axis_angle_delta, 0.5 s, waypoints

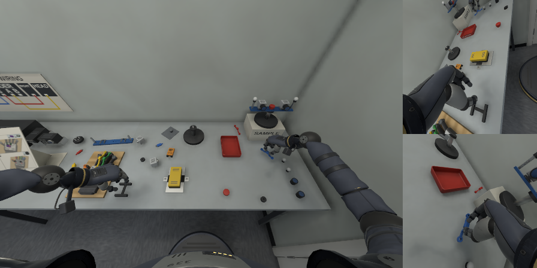R 560 -374 69, 1 0 -100, 84 54 0, 4, tips 15 33 124, 16 59 125, 7 44 64, -10 41 57, -22 41 51. L 340 330 143, 0 0 -100, -65 76 0, 14, tips 15 -27 124, 16 -67 126, 6 -44 74, -10 -40 66, -21 -39 59. Base. Head 0 48. Camera 130 -1 690, 67 0 -74, 0 -100 0

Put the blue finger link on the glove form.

right position: -3.3 11.2 3.9; rotation: 0.00 0.01 -1.00 29.8; gripper: 0.0; thumb: 0.1 1.1 -0.3; index: 0.1 -0.9 -0.3; middle: 0.0 0.1 0.0; ring: 0.0 0.2 -0.1; little: 0.0 0.1 -0.1
left position: 0.0 0.0 0.0; rotation: 0.42 0.16 0.89 0.2; gripper: 1.3; thumb: 0.0 0.0 0.0; index: 0.0 0.1 0.0; middle: 0.0 0.1 -0.1; ring: 0.0 0.0 0.0; little: -0.1 0.0 -0.1
base: 0.0 0.0 0.1
head: -0.4 -0.6
